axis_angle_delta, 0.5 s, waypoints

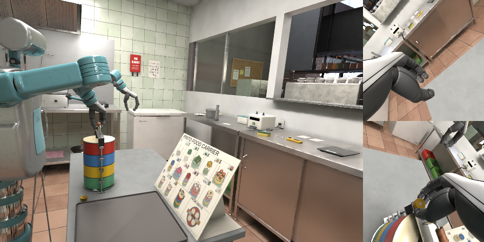R 377 15 1055, -1 0 -100, 78 63 -1, 20, tips 15 30 124, 24 66 125, 6 64 125. L 598 250 1117, 0 0 -100, -100 0 0, 28, tips 15 -25 125, 21 -68 126, 4 -69 125. Base. Camera 273 -1104 1279, 45 88 -16, 89 -45 6

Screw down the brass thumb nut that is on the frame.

right position: 0.0 0.1 0.2; rotation: 0.01 -0.01 -1.00 29.4; gripper: 2.0; thumb: 0.0 -0.1 0.0; index: 0.0 0.1 0.0; middle: 0.0 0.1 0.0
left position: 0.0 0.0 0.0; gripper: 2.8; thumb: 0.0 0.0 0.0; index: 0.0 0.0 0.0; middle: 0.0 0.0 0.0
base: 0.0 0.0 0.0
